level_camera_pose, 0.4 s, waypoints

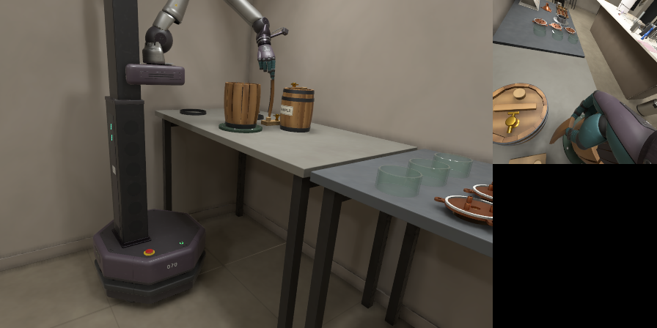R 118 33 1471, 20 97 17, 5 16 -99, 8, tips 16 31 124, 16 62 125, 7 46 62, -10 43 56, -22 41 51. Base. Camera 1073, 2 29 96, 100 -6 0
R529508618520597517505516401008t500500500i500500500m500500500r500500500l500500500 B500500500

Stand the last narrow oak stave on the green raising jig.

R526508596521597492460501409000t501509497i501491497
